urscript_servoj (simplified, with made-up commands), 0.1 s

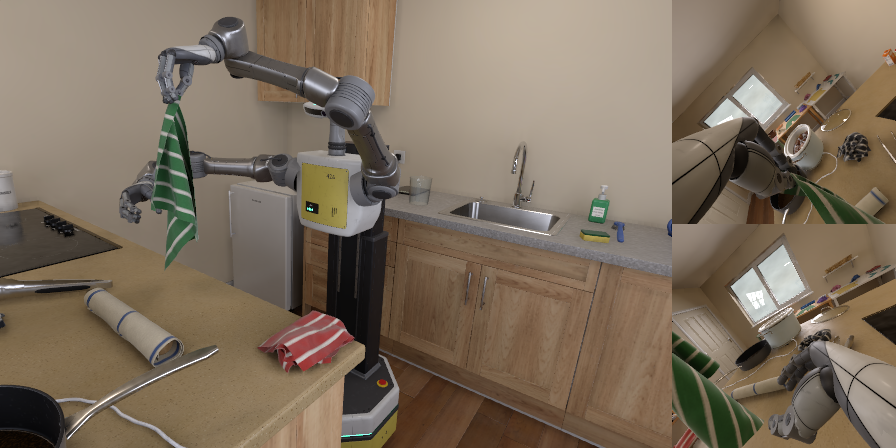R joints 55 79 -57 99 -46 19 -154, 670 -211 1090, 8 91 -41, 100 -9 0, 42, tips 14 21 134, 25 80 135, 6 80 136, -11 81 132. L joints 124 41 -73 84 71 -86 62, 701 2 1405, 36 10 -93, -93 12 -35, 0, tips 17 -42 135, 25 -54 136, 6 -52 136, -11 -52 132. Torso joints 653. Base. Camera 1231 890 1400, -77 -58 -28, -61 79 4
right: servoj([0.9579, 1.3801, -0.9968, 1.7221, -0.7945, 0.3320, -2.6793])
right: rq_move(151)
right: set_thumb([0.014, 0.021, 0.134])
right: set_index([0.025, 0.080, 0.135])
right: set_middle([0.006, 0.080, 0.136])
right: set_ring([-0.011, 0.081, 0.132])
left: servoj([2.1586, 0.7194, -1.2790, 1.4595, 1.2420, -1.4927, 1.0738])
left: rq_move(255)
left: set_thumb([0.017, -0.042, 0.135])
left: set_index([0.025, -0.054, 0.136])
left: set_middle([0.006, -0.052, 0.136])
left: set_ring([-0.011, -0.052, 0.132])
set_torso([0.653])
set_base([0.000, 0.000, 0.0000])

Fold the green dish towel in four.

right: rq_move(150)
right: set_thumb([0.014, 0.022, 0.134])
left: servoj([2.1315, 0.7546, -1.2480, 1.5020, 1.2522, -1.4205, 0.9482])
left: rq_move(254)
left: set_thumb([0.019, -0.060, 0.129])
left: set_index([0.022, -0.043, 0.132])
left: set_middle([0.006, -0.047, 0.133])
